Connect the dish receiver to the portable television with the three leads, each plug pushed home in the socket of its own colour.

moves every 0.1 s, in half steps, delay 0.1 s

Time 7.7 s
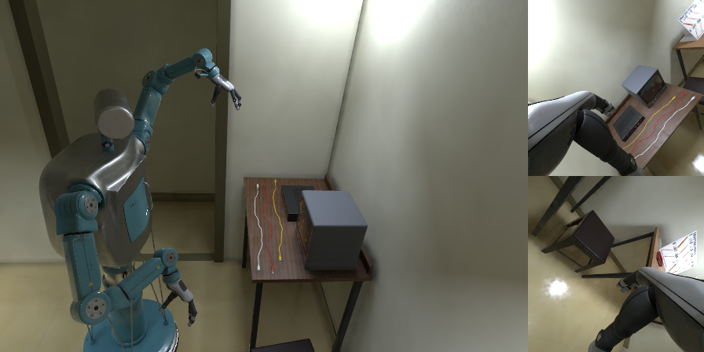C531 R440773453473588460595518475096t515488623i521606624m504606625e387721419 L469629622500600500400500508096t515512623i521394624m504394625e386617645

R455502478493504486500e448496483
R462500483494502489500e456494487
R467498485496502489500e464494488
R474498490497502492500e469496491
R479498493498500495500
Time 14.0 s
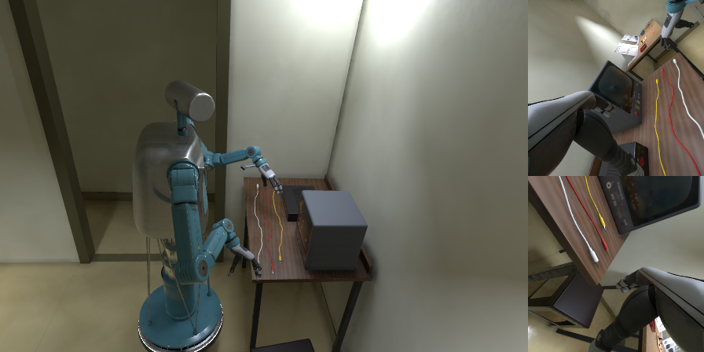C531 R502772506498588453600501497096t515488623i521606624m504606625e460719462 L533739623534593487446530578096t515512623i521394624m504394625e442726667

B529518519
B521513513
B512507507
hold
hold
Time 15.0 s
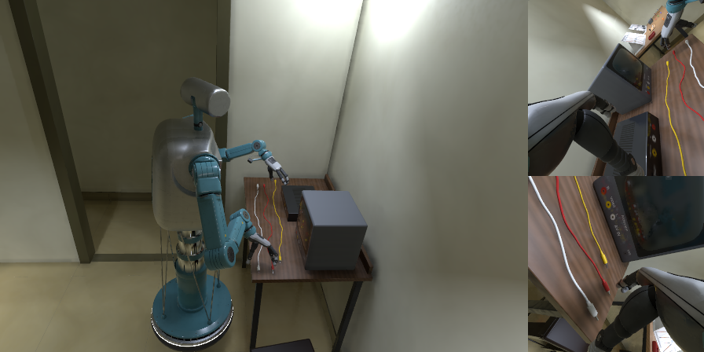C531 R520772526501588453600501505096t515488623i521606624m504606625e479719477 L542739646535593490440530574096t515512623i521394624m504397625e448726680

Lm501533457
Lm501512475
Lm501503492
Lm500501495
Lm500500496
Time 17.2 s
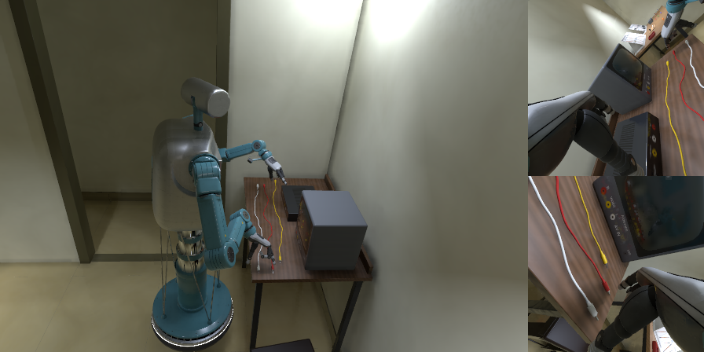C531 R520772526501588453600501505072t515488623i515605624m506544575e479719477 L542739646535593490440530574071t515512623i515396624m506456575e448726680

E393570
E406561
E437541
hold
hold
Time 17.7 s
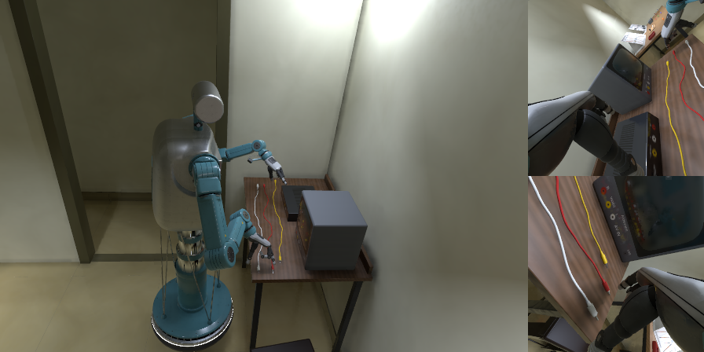C531 R520772526501588453600501505072t515488623i515605624m506544575e479719477 L542739646535593490440530574071t515512623i515396624m506456575e448726680

hold
hold
hold
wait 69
Rt500501500i500496501 L507504493t500499501i500502501
Rt500506502i500488502 L516508487t500494501i500508501
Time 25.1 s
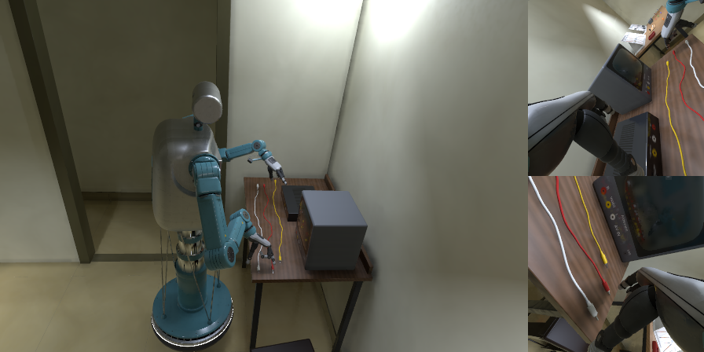C531 R520772526501588453600501505072t515488623i515605624m506544575e479719477 L543739646535593490440530574071t515512623i515396624m506456575e448726680

R500502500500502500500t500511501i500483498 L531514475498500500500t500488502i500512501
R498504500t500514500i500486494 L544520467496500499500t500486501i500512496
Rt500511498i500489488 L551524460496500499500i500510491
R498504500500502500500t500509493i501489485 L554524458496500499500i500511484
Rt500511486i501490489 L554524458t500498497i501511486
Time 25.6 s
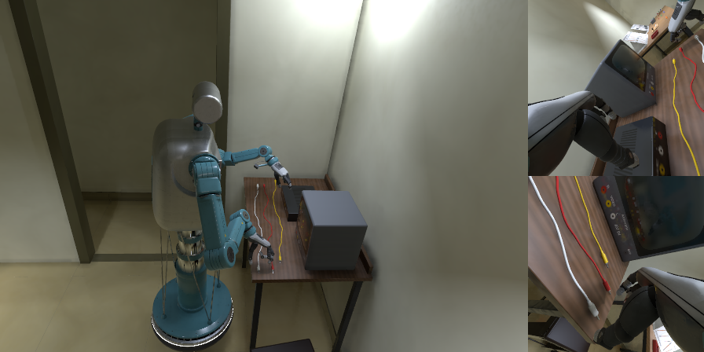C531 R520773526501588453600501504044t515504623i515582616m506544575e478719477 L553744637535593487440532573046t515497625i516415619m506456575e455727674

R498504500500502500500t500511485i501490495 L554524458498500500500t500494492i501510491
Rt501511489 L554524456496500499500t500489484i501510497
R498504500500502500500t501511495i501495500 L552526456496500497500t500490485i500505500e544484477
Rt501510498i501495500 L552526456496498497500t501490489i501505500e546474491
R498502502500502498500t500504499i500498499 L553526460t501491496i500505500e547472486
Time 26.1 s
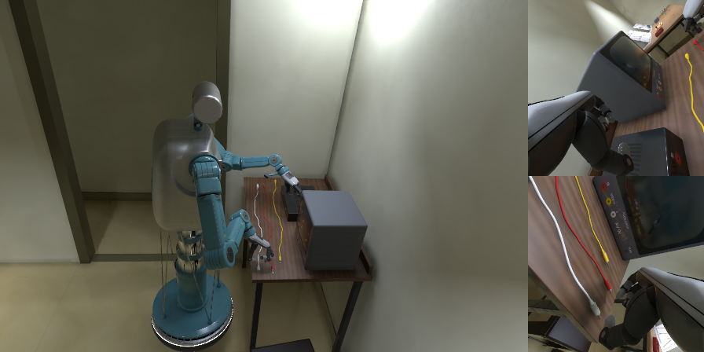C531 R520774526500588453600501502020t517522607i517569608m506544575e478719478 L567751625535592485441534573026t516484609i517430608m506456575e467725665

R498502502t500502499i501494498m500500498 L551524462496500499500t501490498
R498504500500502500500t500498500i500498500m500500499 L545520463496500499500t500500499i500501499m500500499
Rt501502500 L533514473t500497499i501506498m500500497
Rt500501500i500499500m500500501 L521508483t500501500i500501500m501500500
Rt500507498i501493497m500500498 L509504493t501497500m500500501
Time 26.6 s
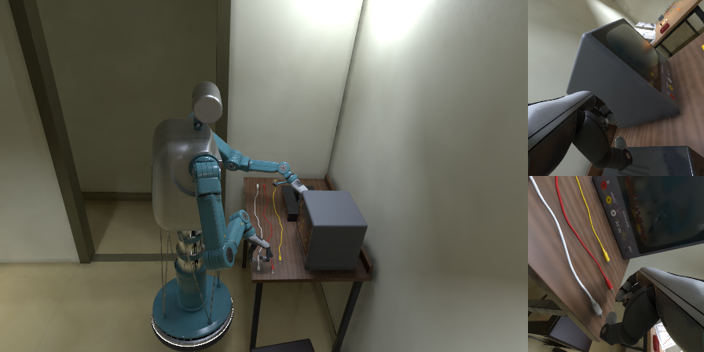C531 R519775526500588453600500500014t517525606i518565608m506544573e477720478 L578756616535592483440536572015t517476606i518436607m506456573e479718658

Rt500501500i499500500m500500501 Lt501497500
Rt500501500i499502501 Lt501495499i501504499m500500499
Rt500499501 Lt500499500i500499500m500500501
Lt500499501m500500501
Ri500501500 Lt500500501m500500501
hold
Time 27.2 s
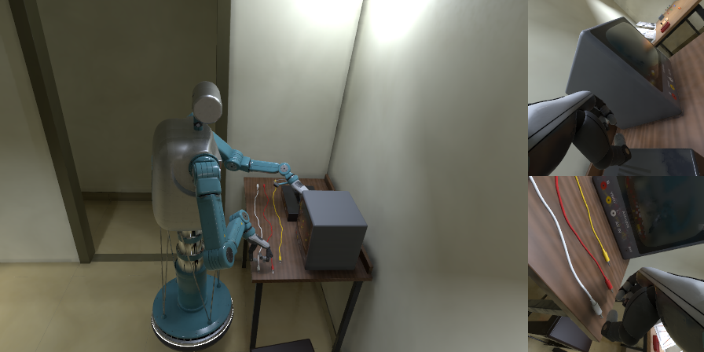C531 R519774526500588453600500500012t517528606i517565608m506544574e477720478 L579756616535592483440536571012t517472606i518435607m506457575e480718657

hold
R498512500
R496526499
R496536501
R498536502
R498532502500498500500
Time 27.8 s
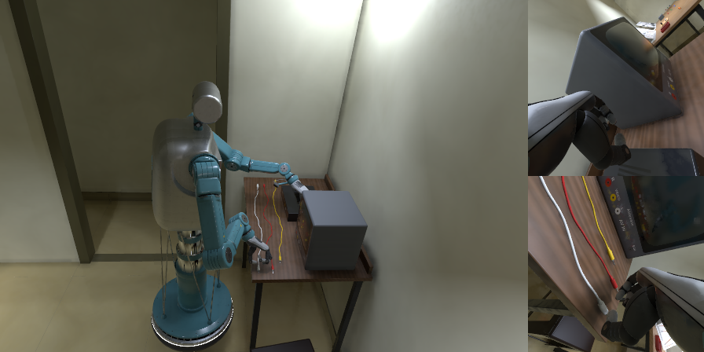C531 R519779526500588453600500500012t517528606i518566608m506544574e476721479 L579756616535592483440536571012t518472607i518434607m506457575e480718657

R500524500
R500518500
R500512500
hold
R498504500
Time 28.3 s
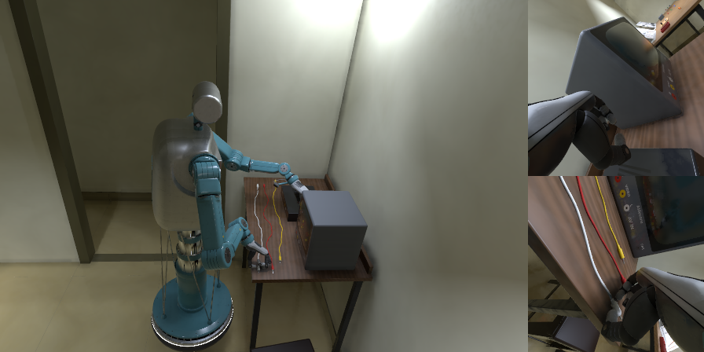C531 R519785526500588453600500501012t517528606i518566607m506544574e475722480 L579756616535592483440536571012t518472607i518434607m506457575e480718657

hold
Rt501500500i500500501
Rt501503500i500498501
Rt501505500i501496501
hold
Ri500495500
Ri500495500
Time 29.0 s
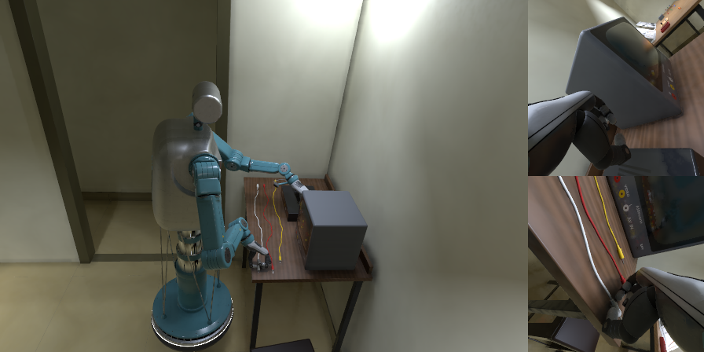C531 R519785526501588453600499501008t518531606i518564608m506544574e475722480 L579756616535592483440536571012t518472607i518434607m506457575e480718657

Rt500501500i500495500
Rt500502500
Rt500503501i501496501
Ri500496501
Rt500498500i500500501
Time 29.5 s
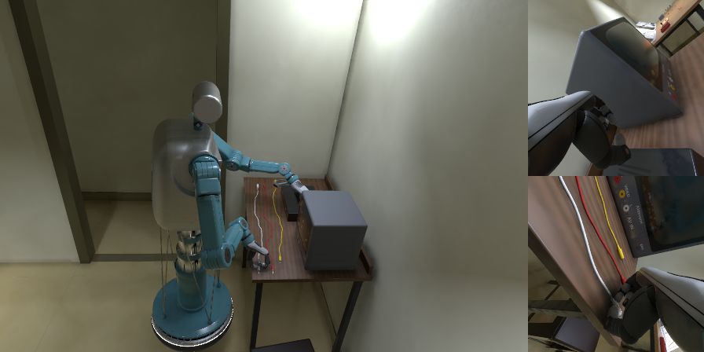C531 R519785526501588453600500501002t517534606i518559607m506543574e475722480 L579756616535592483440536571012t518472607i518434607m506457575e480718657

Rt500500499i500499499m500500499
Rt501503498i501497498m500500497
R498500498t501505498i501496498
R498496500m500500497
R500488500500500500500m500500497
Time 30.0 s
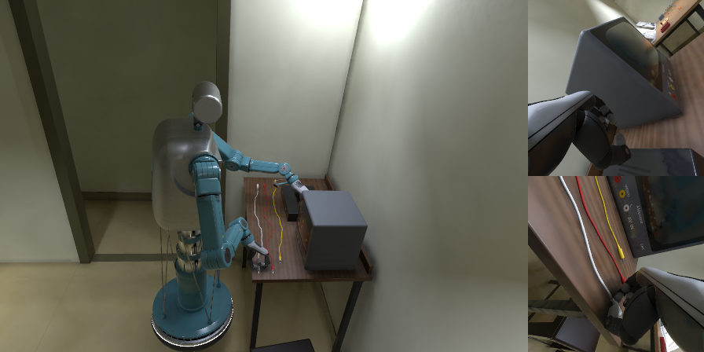C531 R519785526500588453600500501001t518535606i519557607m506544572e475722480 L579756616535592483440536571012t518472607i518434607m506457575e480718657

R500482500t500502499i500498499m500500497
R500482500i500498500m500500497
R500484500m500500497
hold
Ri500497499
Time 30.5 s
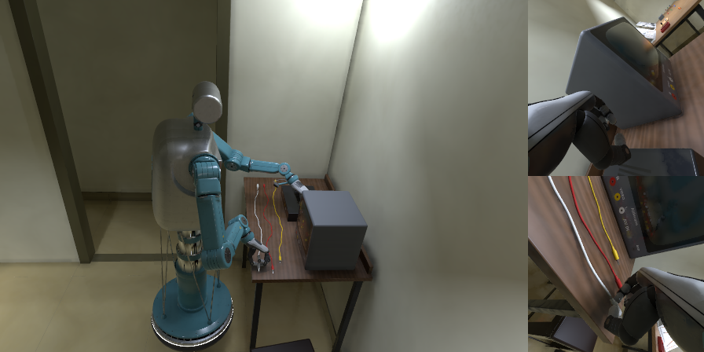C531 R519781526501588453600500501001t518535606i519557608m506544567e476721479 L579756616535592483440536571012t518472607i518434607m506457575e480718657

hold
hold
R502494502500498500500t501505499i501496498
R505488505498494500500t501507497i501494496m500501499
R514484511496486499500m500501498
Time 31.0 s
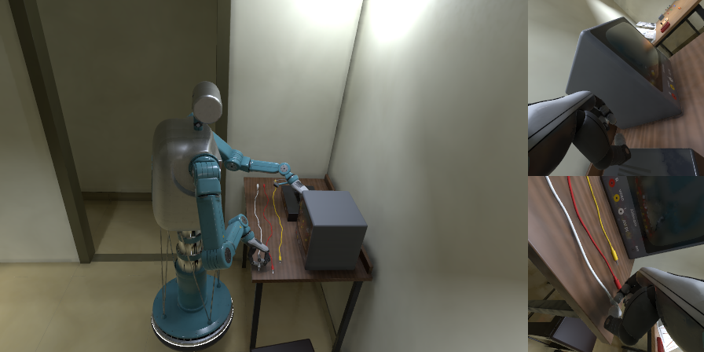C531 R519780527501588453600500502001t518535606i519557608m506544566e476721479 L579756616535592483440536571012t518472607i518434607m506457575e480718657

R521482518494476497500m500501498
R528482525492468497500i501493497m500500498e529490499
R530484527490462498500
R532486528490460498500
R532486528490462498500
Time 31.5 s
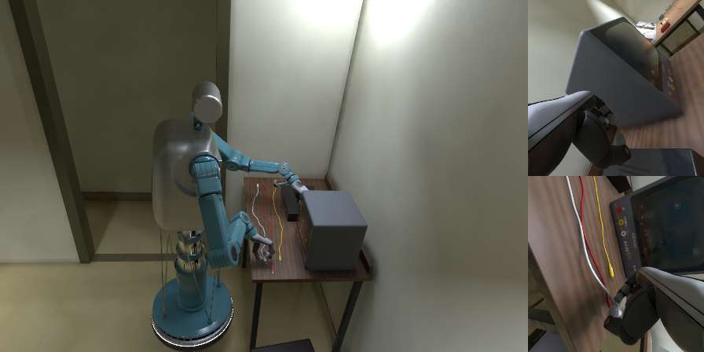C531 R526775532516584449596499528001t518535606i518557608m506544563e481719479 L579756616535592483440536571012t518472607i518434607m506457575e480718657

R532486526490462496500
R532486526490462496500
R532486526490462498500
R532486528490460498500
R532484526492460499500
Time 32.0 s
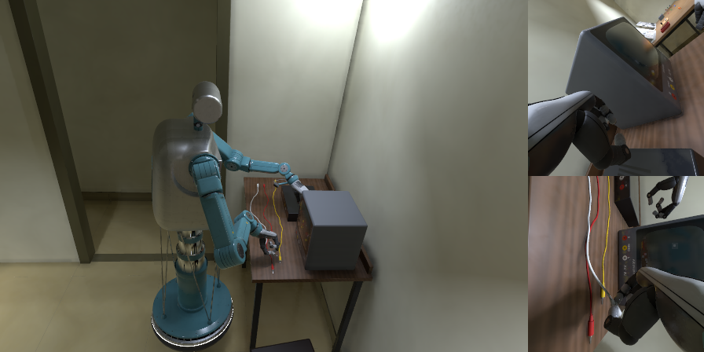C531 R535771539536579450580502560001t518535606i518557608m506544563e487716478 L579756616535592483440536571012t518472607i518434607m506457575e480718657

R532484526492462499500t501508496i502493495m500501499
R532486526492462499500
R532486526490462496500t501510496i502491495
R533484524490462496500t500508496i501492496e529472495
R533486524490462498500t501509495i501491495
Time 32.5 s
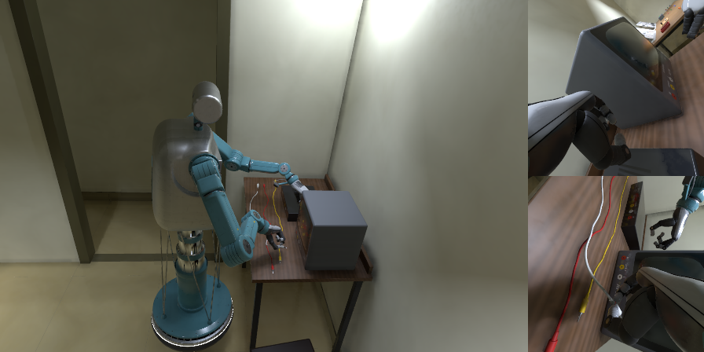C531 R545767546554574459554506584001t518535607i520557608m506545562e493711476 L579756616535592483440536571012t518472607i518434607m506457575e480718657

R533486524492462499500t501511494i501490493
R529486521492466499500t501509495i501491494
R522488516494474499500t500507497i501493496
R514494511498484500500
R507498505500492500500
